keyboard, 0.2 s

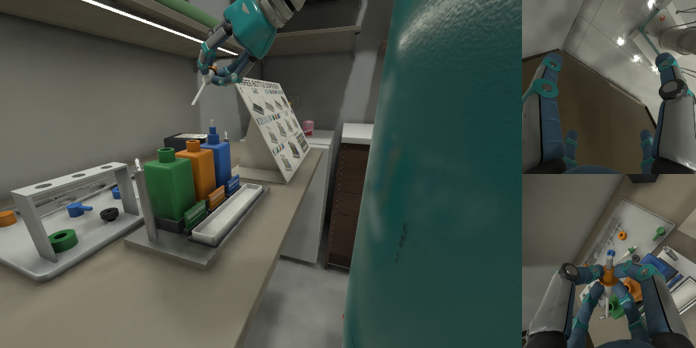R -85 -40 416, -73 59 33, 47 80 -38, 17, tips 0 -15 122, 16 0 122, 0 15 123, -16 0 122. L -444 -57 -293, 0 100 0, 51 0 86, 126, tips 0 73 123, 73 0 123, 0 -73 123, -73 0 123. Base. Head -60 20. Camera 221, 0 35 94, 100 0 0

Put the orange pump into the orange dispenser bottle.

R> a8 r5 s4 i9 q11 j3 x15
